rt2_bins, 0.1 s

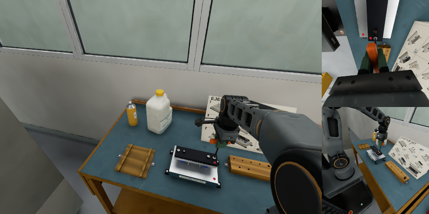R 444 8 223, 0 0 -100, 99 14 0, 15. Base. Camera 26 182 687, 79 14 -59, 17 -99 0

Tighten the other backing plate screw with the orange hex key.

0 128 128 128 128 128 169 255 128 128 128
